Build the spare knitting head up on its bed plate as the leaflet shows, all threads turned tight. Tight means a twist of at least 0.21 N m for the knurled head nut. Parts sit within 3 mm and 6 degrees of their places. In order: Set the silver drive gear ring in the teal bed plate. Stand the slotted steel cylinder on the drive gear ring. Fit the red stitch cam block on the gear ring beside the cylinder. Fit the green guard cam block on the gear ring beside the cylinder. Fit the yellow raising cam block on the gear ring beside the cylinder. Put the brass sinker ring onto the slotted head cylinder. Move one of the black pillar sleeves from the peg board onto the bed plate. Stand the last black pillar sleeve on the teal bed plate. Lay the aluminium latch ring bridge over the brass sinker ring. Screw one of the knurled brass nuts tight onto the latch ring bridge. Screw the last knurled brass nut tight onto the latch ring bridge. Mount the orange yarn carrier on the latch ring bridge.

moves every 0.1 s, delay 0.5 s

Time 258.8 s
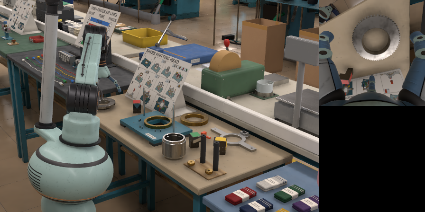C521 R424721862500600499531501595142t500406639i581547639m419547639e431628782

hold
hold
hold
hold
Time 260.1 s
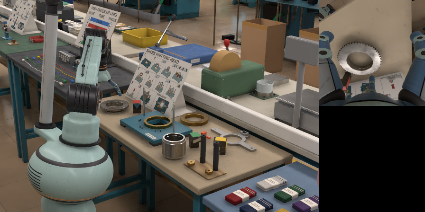C521 R428724861500600500533500594142t500406639i581547639m419547639e434627781

R500500500
hold
hold
R506500497500501501500
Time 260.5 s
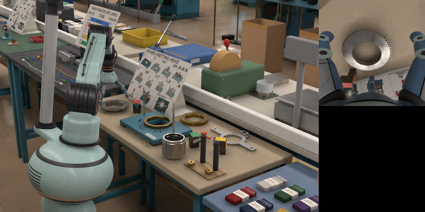C521 R436725857500600500537500593142t500406639i581547639m419547639e438624779

R512499495500502501500
R514500494500503500500
R512501494
R506501497500501500500
hold
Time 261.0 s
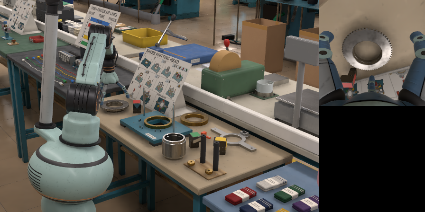C521 R437725857500600500538500593142t500406639i581547639m419547639e438623779

R500500500
hold
hold
R501510500
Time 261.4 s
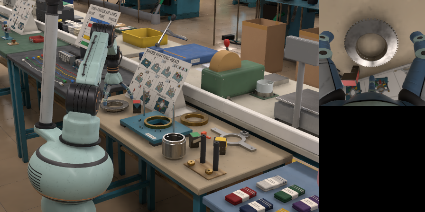C521 R442725855499600500540500591142t500406639i581547639m419547639e441622778

R501519500t500504503i497498503m503498503
R500523500
R500519500t500501501i501500500m499500500
R500512500t500506503i493496503m507496503
Rt500501500i498499501m502499501
Rt500504502i493496504m507496504
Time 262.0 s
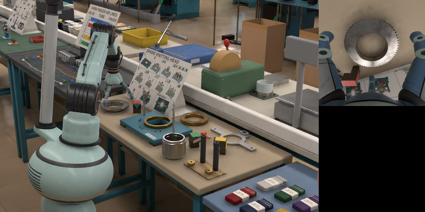C521 R442728855499600500541500591142t500406639i581547639m419547639e441624779

Ri500500501m500500501
Rt500503502i499499502m501499502
Rt500503502i498499502m502499502
Rt500503502i496498503m504498503
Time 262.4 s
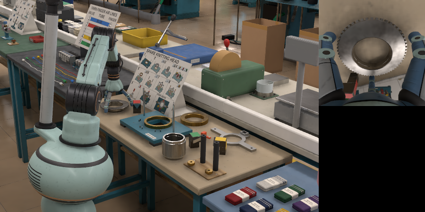C521 R442735855499600500541500591142t500412643i577544642m423544642e441627780

Rt500504502i495497502m505497502
Rt500504501i495497501m505497501
Rm505497501
Rt500506502i490494504m510494504
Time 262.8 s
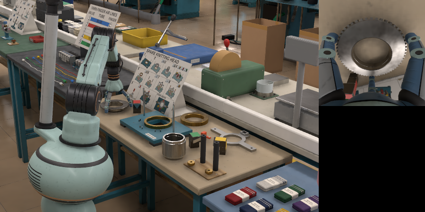C521 R442735855499600500541500591142t500414644i575543644m425543644e441627780

Rt500520505i472484507m528484507
Rt500534506i454474505m545474505
Rt500536505i452473503m547473503
hold
Ri453473503
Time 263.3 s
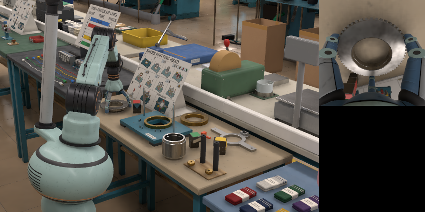C521 R442735855499600500541500591142t500419646i569539647m432539647e441627780

R500500500i453472503m546472503
hold
R500499500
R500494499
R499489497
R497485490
R494482481
R491479471500501500500
R490480465
R489484458
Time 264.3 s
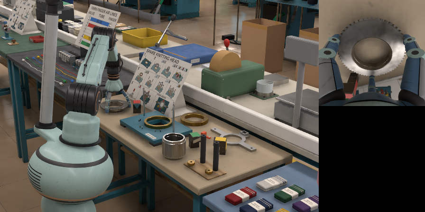C521 R442734854499600500540500591141t500420647i568539647m432539647e441625780

R490486451
R492486446499501500500
R496486445
R501486443499501500500
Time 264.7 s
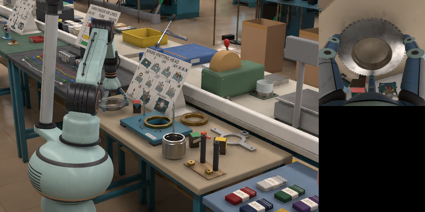C521 R439728843500600501541500591141t500420647i568540647m432539647e440613772

R507487444499502500500i454471503
R515488447
R524489450499501500500
R534490457499501500500
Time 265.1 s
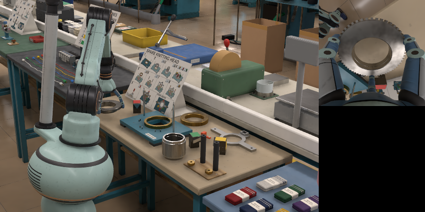C521 R435724820500600501542499591141t500420647i568539647m432539647e440598759

R543491463499502500500
R550493473
R553494481499501500500
R556494489499501499500
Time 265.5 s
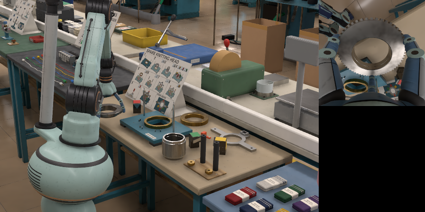C521 R443720795500600501544499590141t500420647i568539647m433539647e443588744

R557495494499502499500
R555495498
R551496501
R545496503
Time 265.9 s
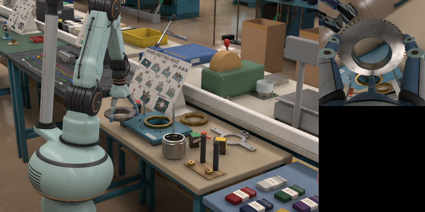C521 R462718784499600501546500589141t500420647i568539647m432539647e450584735

R538496504500501499500
R531497505
R524498504
R517499503
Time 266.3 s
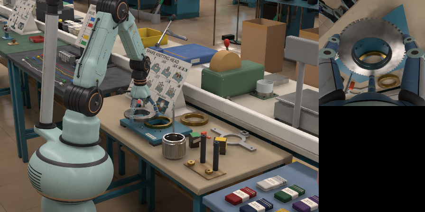C521 R485718783499600500547500588141t500420647i568539647m432539647e459587735

R510500501
hold
R501496500i455471503m545472503
hold
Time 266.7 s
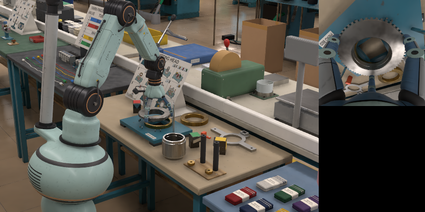C521 R499719785499600500548500588141t500420647i568539647m432539647e465591737

hold
hold
R498499500
R496502501501500501500
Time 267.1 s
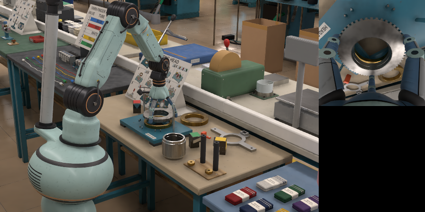C521 R502720785500600500548500588141t500420646i568539647m432539647e467592738

R497503501502500501500
R499503500
R499502499
R499501500
R500499500
hold
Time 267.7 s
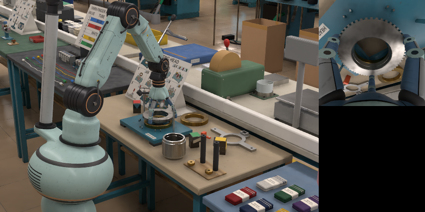C521 R501722786499600502548499588141t500420646i568539647m432539647e467593739

hold
hold
hold
hold
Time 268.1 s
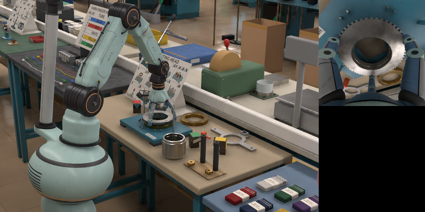C521 R501724786499600502548499588141t500420646i568539647m432539647e468594740

R499495499
hold
Rt500536505i455470503m544471503
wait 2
R500498499
R500501499
R499502499
R499500499
hold
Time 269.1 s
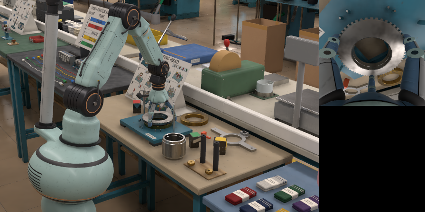C521 R501724785499600502548499588141t500420647i568539647m432538647e468594740

hold
R500501499t500518504i478485505m522486505
Rt500499500i500500501m500500501
Rt500498500i502501500m498501500
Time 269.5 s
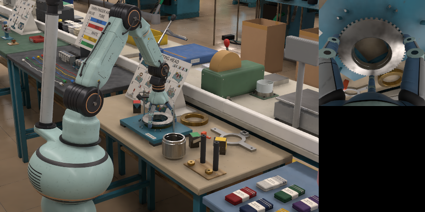C521 R501726785499600502548499588142t500420647i568539647m432538647e469595741

Rt500497500i503502499m497502499
Rt500494497i505503497m495503497
Rt500494497i506503496m494504496
Rt500496498m496503497
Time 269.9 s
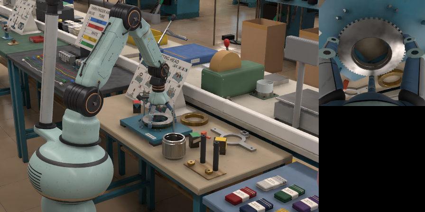C521 R501726786499600501548499588142t500419646i569539647m431539647e469595741

Rt500499500i501501499m498501499
Rt500501500
hold
hold
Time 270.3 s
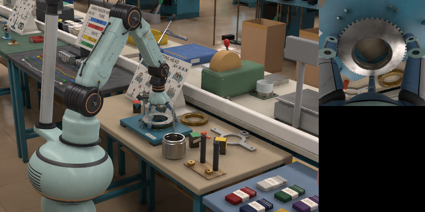C521 R501726785499600502548499588142t500412644i575543644m426543645e469595741

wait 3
R500489500
R500477499t500506503i495497503m507496503
R504465493500501500500t500512503i490494503m512493503
R510457486499502500500t500511503i490494503
R517456477499503500500i491495501m511494501
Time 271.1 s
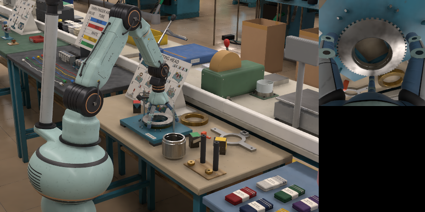C521 R501726785499600502548499588142t500412643i576544643m424544643e469595741

R521460469499505500500m505498500
R523463462499505500500t500502500i495497500m504498500
R521467459499505500500t500505500i499499500m501499500
R520469456499506500500t500507502i488493502m513492502
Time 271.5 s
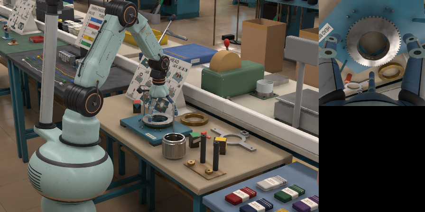C521 R503712782499600502549499587138t500423646i568539646m434538646e464588733

R518473453499507500500t500502500i498499500m501500500
R515479450499507500500t500504500i493496501m506497501
R511486447498507500500t500515500i482490500m516491500
R507496445498507500500t500501499i503502499m495502499
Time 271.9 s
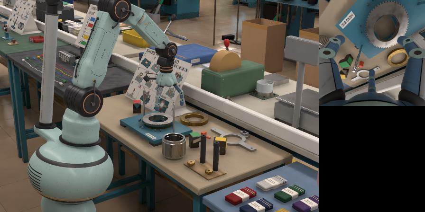C521 R512696767499600502555499583127t500427647i562535647m440535647e458582720

R503507445498507500500t500496499
R500521449498506500500
R497532453499506500500m495503499
R496540463499505499500
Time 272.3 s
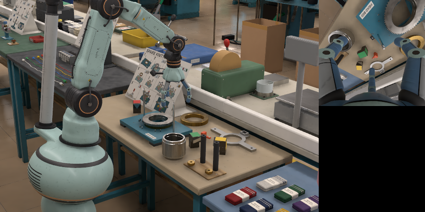C521 R519686742499600502565499576098t500439648i547527648m453527648e452578711

R496543473
R497536485499501500500
R499526493499501500500
R500513498
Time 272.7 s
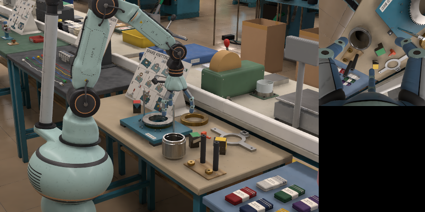C521 R519694723499600501571500571121t500431647i559534647m441534647e452577708

hold
hold
hold
hold
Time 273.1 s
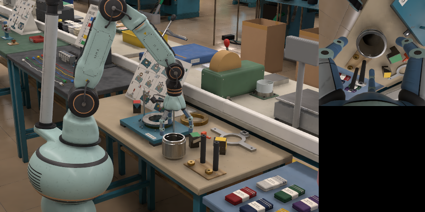C521 R518709715500600501573500569121t500431647i559534646m441534647e461580709

hold
R499509501
R499518502t500504500i497498500m503499500
R500522502t500507500i492495501m508496501
R501523501t500503500i498499500m503499500
R500522500t500506501i491495501m508495501
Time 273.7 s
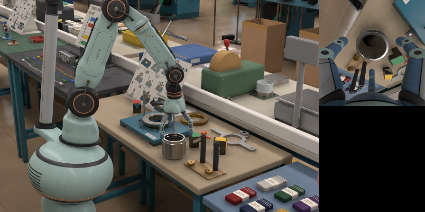C521 R518710715500600500573500569121t500431647i559534646m441534647e462580709

R500518500t500499500i502501500m498501500
R500510500
Rm496502499
hold
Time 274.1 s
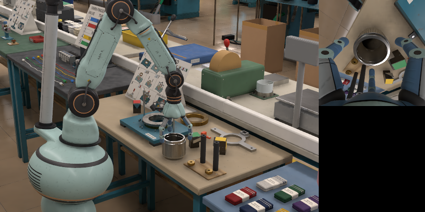C521 R518717716500600500573500569111t500436647i555531647m445532647e469584710

Rt500506500i497498500m503498500
Rt500507500m504498500
Rm504498500
Rt500502500i497498500m503498500
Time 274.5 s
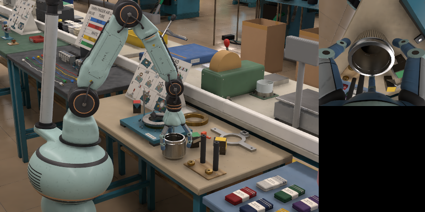C521 R518724716500600500573500569112t500436647i555532647m445532647e473586711

Ri497498500m504498500
Ri497498500m504498500
Rt500502500i496498500m504498500
Rt500503500m504498500
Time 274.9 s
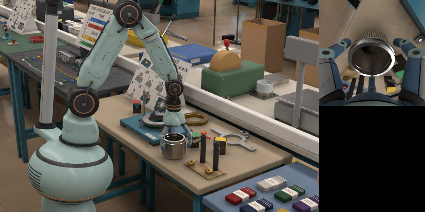C521 R518724716500600500573500569105t500441647i553531647m447531647e473586711

Rt500499500i496498500m499500500
Rt500505500i493496500m507496500
Rt500519499i477487497m524486497
Rt500532495i462479490m539477490
Rt500535493i458476486m543475486
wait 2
R500494500
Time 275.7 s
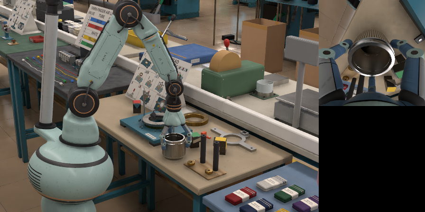C521 R518724716500600500573500569096t500443647i548527647m451528647e473586711

R499487502
R495480507500501500500
R490475512
R485468520500501500500
R482468528
R479473536500501500500
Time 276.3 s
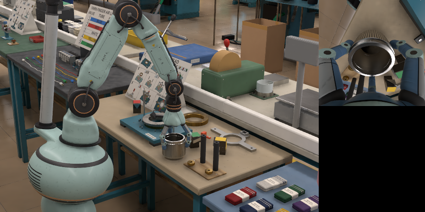C521 R517723716500600500573500569093t500445647i546527647m453528647e472585711

R477477543500502500500
R478478549501502500500
R480480554501502501500
R485484558501502501500
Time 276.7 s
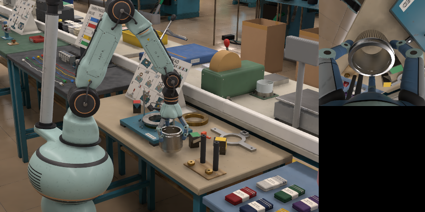C521 R513713722500600500574500567093t500445647i546527647m453528647e460580711

R490488559501502500500
R494491556501502500500
R498493551501502501500
R502495545
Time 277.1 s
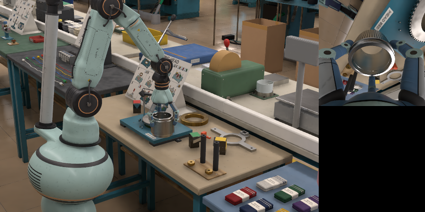C521 R503705742500600499576500565093t500445647i546527647m453528647e452578713

R504496539501501500500
R504497531501501500500
R504497524
R503499516501501500500
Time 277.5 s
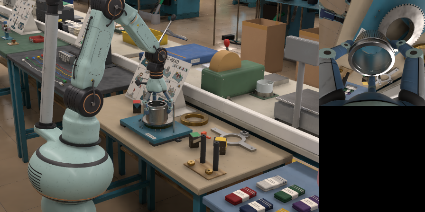C521 R499703766500600499578501563093t500445647i546527647m453528647e456581722

R502500509
hold
R500495501
hold
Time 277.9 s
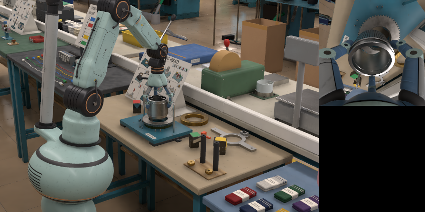C521 R500703782499600499579501561093t500445647i546527647m453528647e460585730

hold
hold
R499499499501500499500
R499503499
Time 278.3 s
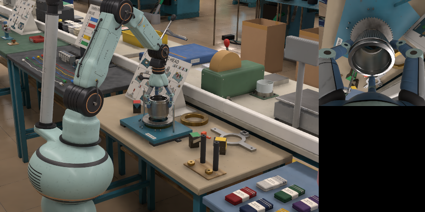C521 R501705786499600500579501561093t500445647i546527647m453528647e461587732

R499504499
R499502499
R499501499
R500501499
hold
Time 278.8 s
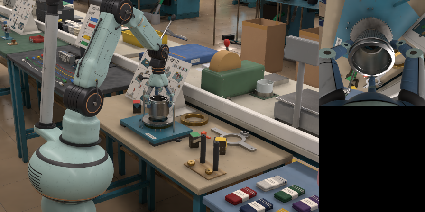C521 R501707786500600501579500561093t500445647i546527647m453528647e461587732

R500496500
hold
hold
R500498500
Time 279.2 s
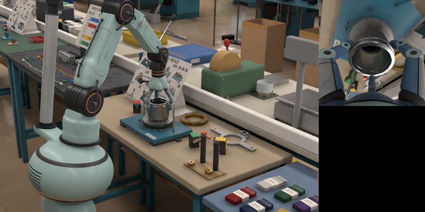C521 R501710786500600501579500561093t500445647i546527647m453528647e462588734

R500501500
R500500500
hold
hold
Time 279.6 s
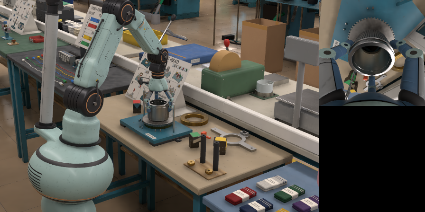C521 R501710786500600501579500561093t500445647i546527647m453528647e463588734

R500501500t500517499i478487497m523487497
Rt500499500i500500501m500500501
Rt500498500i502501500m498501500
Rt500496500i503502500m497502500
